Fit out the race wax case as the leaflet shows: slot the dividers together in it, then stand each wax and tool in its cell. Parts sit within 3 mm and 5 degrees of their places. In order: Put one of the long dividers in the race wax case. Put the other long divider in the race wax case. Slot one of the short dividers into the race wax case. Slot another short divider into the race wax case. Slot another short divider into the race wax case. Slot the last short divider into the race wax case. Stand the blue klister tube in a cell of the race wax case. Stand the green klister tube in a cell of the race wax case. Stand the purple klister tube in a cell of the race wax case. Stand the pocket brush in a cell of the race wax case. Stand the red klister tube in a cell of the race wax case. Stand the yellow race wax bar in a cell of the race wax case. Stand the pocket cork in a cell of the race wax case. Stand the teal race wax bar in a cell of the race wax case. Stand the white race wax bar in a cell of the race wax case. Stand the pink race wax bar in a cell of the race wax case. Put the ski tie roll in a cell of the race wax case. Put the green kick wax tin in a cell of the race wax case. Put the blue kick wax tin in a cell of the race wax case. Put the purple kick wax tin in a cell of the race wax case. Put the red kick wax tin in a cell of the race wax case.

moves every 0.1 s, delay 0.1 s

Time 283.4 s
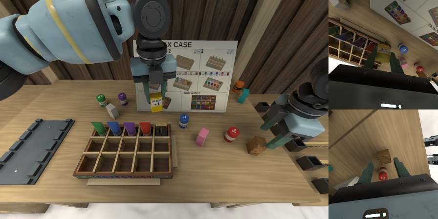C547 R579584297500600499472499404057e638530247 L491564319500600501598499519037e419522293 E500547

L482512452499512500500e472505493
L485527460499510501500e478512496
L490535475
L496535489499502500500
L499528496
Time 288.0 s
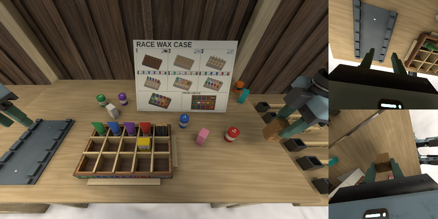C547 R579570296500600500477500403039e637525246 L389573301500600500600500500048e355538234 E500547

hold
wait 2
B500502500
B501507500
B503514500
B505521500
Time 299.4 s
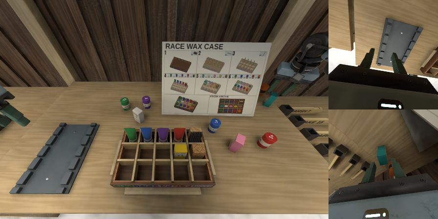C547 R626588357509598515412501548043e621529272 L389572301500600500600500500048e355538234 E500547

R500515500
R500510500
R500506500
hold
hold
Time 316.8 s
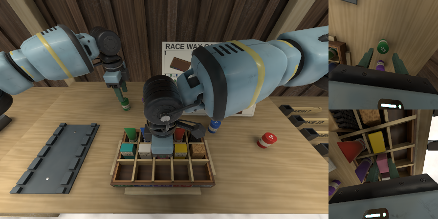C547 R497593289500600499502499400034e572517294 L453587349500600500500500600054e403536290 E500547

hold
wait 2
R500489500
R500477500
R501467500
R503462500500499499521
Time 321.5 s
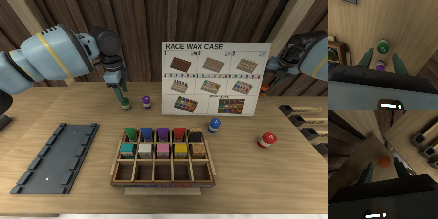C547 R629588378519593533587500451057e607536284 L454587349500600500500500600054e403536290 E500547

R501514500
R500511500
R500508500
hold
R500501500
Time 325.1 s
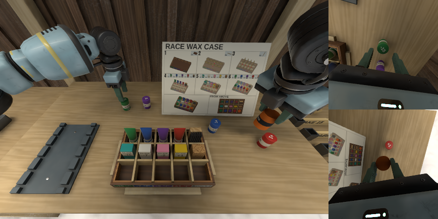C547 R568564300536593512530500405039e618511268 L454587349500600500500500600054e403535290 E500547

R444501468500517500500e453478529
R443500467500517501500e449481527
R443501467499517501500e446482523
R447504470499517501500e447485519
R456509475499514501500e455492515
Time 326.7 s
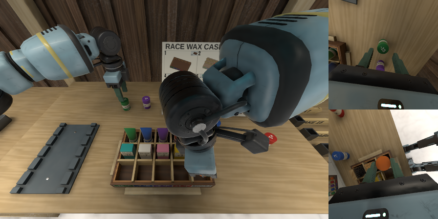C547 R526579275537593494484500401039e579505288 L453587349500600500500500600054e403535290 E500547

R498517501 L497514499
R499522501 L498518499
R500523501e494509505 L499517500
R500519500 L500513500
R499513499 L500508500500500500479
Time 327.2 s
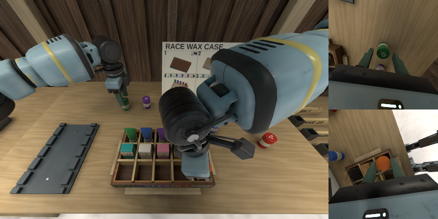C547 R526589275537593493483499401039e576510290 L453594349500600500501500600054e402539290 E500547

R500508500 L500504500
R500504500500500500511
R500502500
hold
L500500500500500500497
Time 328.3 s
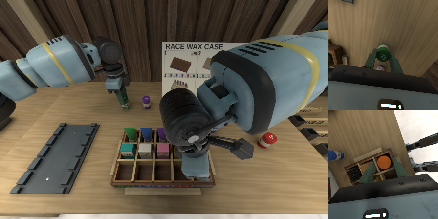C547 R526586276535593494484499401050e578510290 L453592349500600500501500600036e402539290 E500547

R520481537502495514500 L503451488e496475496
R524488546502494517500e559512478 L505448478e492472494
R526493549502494518500e556518477 L509457463e487478489
R526495549502495518500e548521477 L511471451e482486489
R525499547502495518500 L512487444e481492488
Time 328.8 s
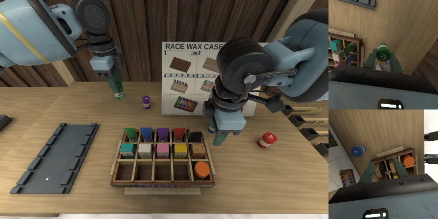C547 R539578301503600499495499400054e610516278 L456567333500600501500499600036e396526286 E500547

R523503544501494516500 L513496441
R518510535501495512500 L514500439
R513516524501497508500 L514501439
R507516513 L514502439e495494495
R502514505500500501500 L514503439e499492497
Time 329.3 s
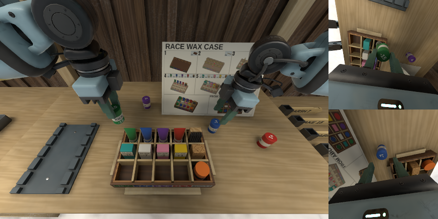C547 R548583317483599500501500400054e619525273 L463565304500600501500499600036e390525282 E500547

R500509501 L513509441499500500500e503494500
L512517447
L510525461
L506529475
L503527488499500500500
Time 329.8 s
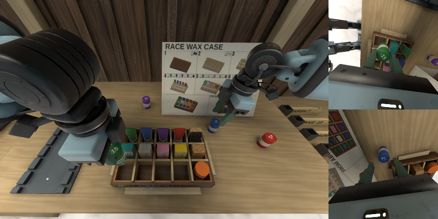C547 R548586318483599500501500400054e619527273 L469575277500600501500499600036e392525283 E500547

L501520496
L501510499
L500503500
hold
hold
hold
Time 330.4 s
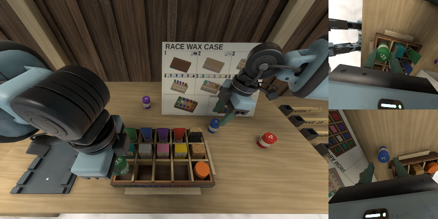C547 R548586318483599500501500400054e619527273 L470581275500600500500500600036e393528284 E500547

R500506498 L501508500
R499513497 L501517501499500499500
R500517498 L500522501
R500515500 L500522501e498511501
R500512500 L500518500e501508501
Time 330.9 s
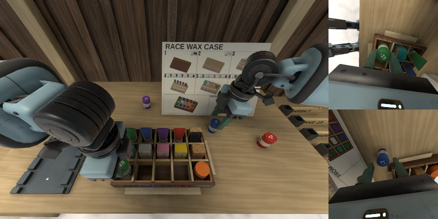C547 R548591317483599499501500400054e620529273 L470588276501600499500501600036e392532284 E500547

R500508499500500500480 L500513499e502507501
L500508500e501503500
R500501500 L500504500500500500511e499501500
L500502500
R500501500500500500497
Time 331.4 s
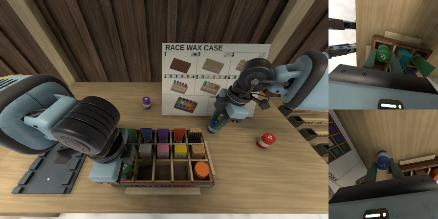C547 R548595317483599500501500400036e620531274 L470594276501600499501501600044e393535285 E500547

R500500500500500500497
hold
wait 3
R500494500 L500489500
R500486500 L500477501
R500472500501499500500 L501465506
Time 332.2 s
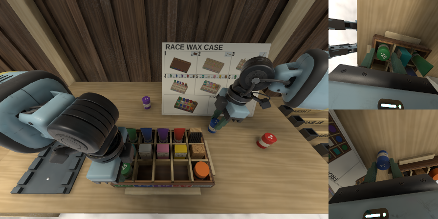C547 R548593317483599499501499400036e620531274 L470591276501600499501501600047e393535285 E500547

R498460498 L502459513500500500508
R489451493500496500500e494476499 L504464531
R479448487500494500500 L506475549e507489502
R467458479500493500500 L506488559
R456472471499493500500 L507498561
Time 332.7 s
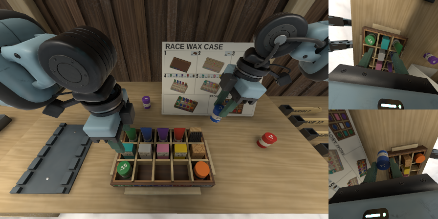C547 R541569313483599500508501400036e617520273 L472573292501600499500501600055e394526284 E500547

R450487467499493500500 L507504562
R447496467500492500500e467485518 L507505563e522504511
R447500466500492500500e463485518 L507505563e526502512
R447501465500493501500e459487517 L507505563502501500500e530503513
R447501465500493501500e455488516 L508508561e534505512
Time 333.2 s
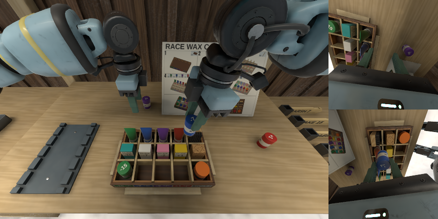C547 R514564295484599497522500402036e601511282 L476574326501600499501501600055e405528290 E500547

R447503466500493501500e451488514 L507511557e537507511
R449508468500493501500 L505517547e533509509
R453515470500493501500 L503522535
R465524478500495500500 L502522520
R478529486 L501519508
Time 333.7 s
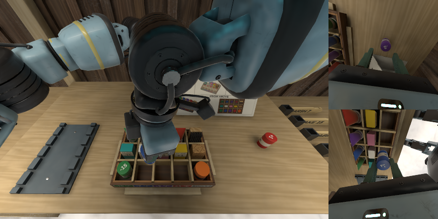C547 R487569277484599495534501406036e574506289 L478582350500600499501501600055e423531295 E500547

R490526494500499501500 L501512502
R498520499 L501504501
R500510500
R500503500
hold
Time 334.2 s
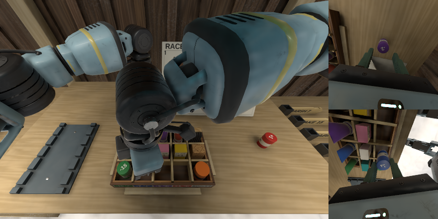C547 R483580274484599494536501407036e566511292 L478586352500600500501500600055e424534296 E500547

hold
hold
R501507501499500500500 L498508499
R501515502 L495515499
R501522502 L496518500
R500524500 L499517500
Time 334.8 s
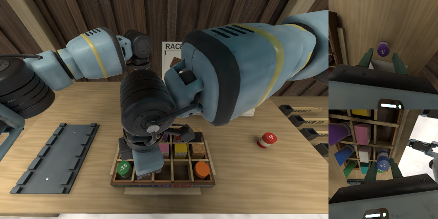C547 R483584275484598494536500407036e567513293 L477590351500600500501500600055e423536296 E500547

R500520499e496508503 L500514500
R500515500e496503501 L500509500500499500479
R500509501e499502501 L500504500
R500504500500500500511 L500502500500500500500
hold
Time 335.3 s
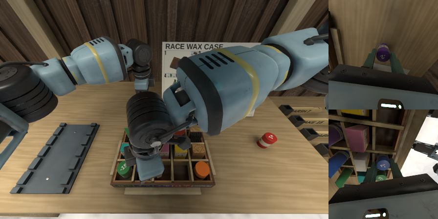C547 R483593275484598493536500407036e565517294 L477596351500600500501500600036e423540296 E500547

R500502500 L500500500
hold
L500500500500500500497
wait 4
R501489500 L500494500
R503479500 L500486500
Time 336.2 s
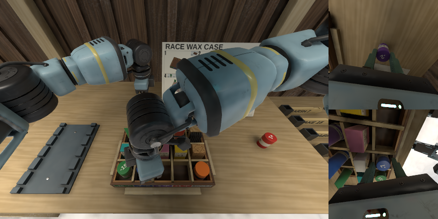C547 R484593275484598493536499407047e565517294 L477596351500600500501500600036e423539296 E500547

R512474503 L501474499
R526476506500501499508 L501465495e498480498
R543484510500501498500 L504458485e496475498
R555493514501501497500 L507455474
R560498515501502497500e557500482 L511462462
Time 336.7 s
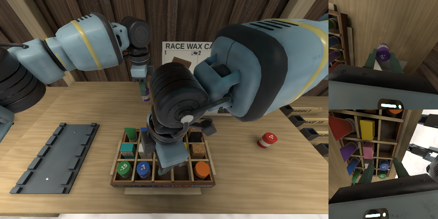C547 R498581279486599494535499406055e578513291 L478578347500600500501500600035e422531295 E500547

R561501515501502497500e557504478 L513475452
R562501515501501497500e556508474 L514483447
R562500515501501497500e553510470 L514488445
R562501515501502496500e549511467 L515492444499500501500
R561501515501502496500e545513465 L515492444
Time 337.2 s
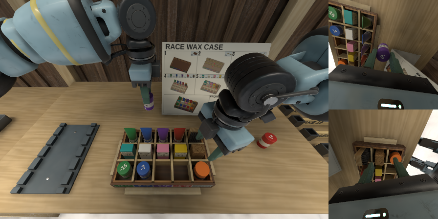C547 R534581288491600497531500405055e614517274 L486566317500600501501499600035e414523292 E500547

R561500515501501497500e541513462 L515491444
R562500516501501497500 L515492444
R562500516501502496500 L516496444e510488499
R562501516501502496500 L515502446e514487499
R560501515501502496500 L513514452500500500500e514496502
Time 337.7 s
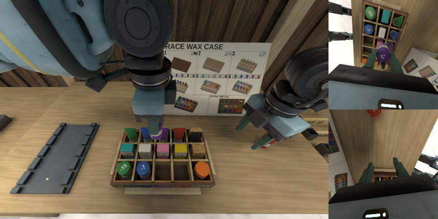C547 R564581295495600499529500404055e631524258 L494562290500600501501499600035e416518291 E500547

R557502514 L511526460
R550504513500501497500 L508533475
R540506511500501497500 L504533489
R524510507 L501526496
R511512503 L500518499
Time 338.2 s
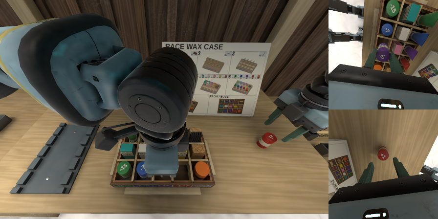C547 R590584302499600499527500404055e639531243 L498577275500600501501499600035e423521293 E500547

R503508501501500499500 L500509500
hold
R500500500
R500500500
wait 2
R498507499 L499508501499500500500
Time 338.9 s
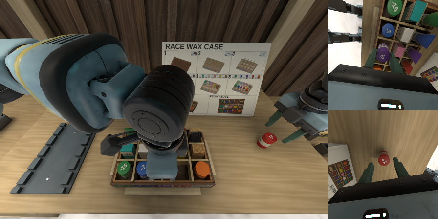C547 R592586302500600500527500404055e640533242 L498580275500600500501500600035e423524294 E500547

R497513497 L499517502499500499500
R498516498 L500523501
R499515499 L500524500e500510502
R500512500e499498501 L500520500
R500509500500500500479e499498502 L500513500
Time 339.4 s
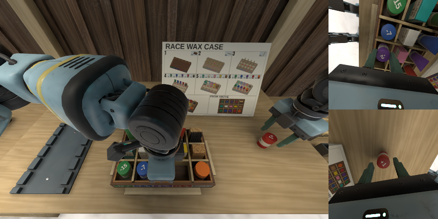C547 R591592301500600500527500404055e640534242 L498589275501600499501501600035e423529295 E500547

L500508500
L500505500500500500511
hold
hold
R500500500500500500497
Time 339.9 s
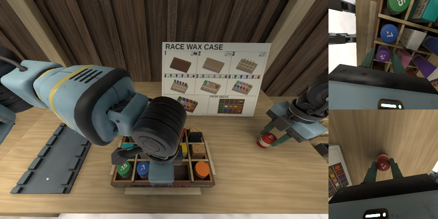C547 R591595302500600500527500404036e640534243 L498594275501600499501501600046e423531295 E500547

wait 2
R500494500 L500490500
R498487499 L497479500
R491479497 L486473501
R480474494 L472474502
R464474489 L458479503
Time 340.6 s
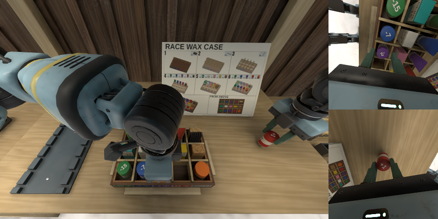C547 R588588301500600500527500404036e639532244 L494585276501600500501500600046e415526293 E500547

R451479485e486479524 L448486504
R445483483 L443490504
R444484482 L442492504
R443485482 L443493504e444504462
R443486482e467473535 L443494505e446505457
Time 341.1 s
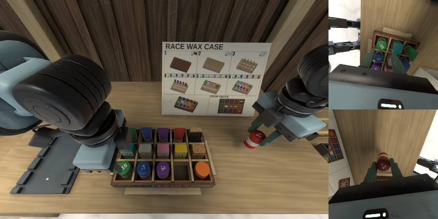C547 R564578293500600500527500404036e632523256 L468578278501600500501500600046e390527282 E500547

R443486482e461472534 L443494504e450508454
R443485482e457473532 L443493504e455510451
R444486482e453475530 L446493504e464510450
R444487482e451486531 L450493505e471509453
R445493483500500501500 L457495504e479507460
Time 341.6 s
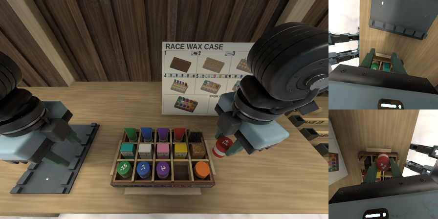C547 R534571283501600500527500404036e609508274 L437574280501600500501500600046e364531255 E500547

R449502484 L464496503
R465514489 L474497502
R482525495 L483498501
R495526499 L493499502
R500519500 L498500501
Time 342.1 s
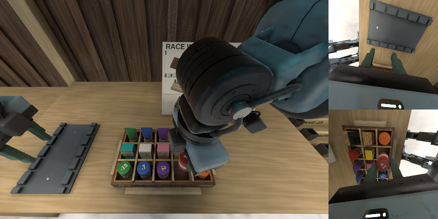C547 R512575276501600500527500404036e587506286 L419572282501600500501500600046e357534239 E500547

R500510500
R500503500
hold
hold
hold
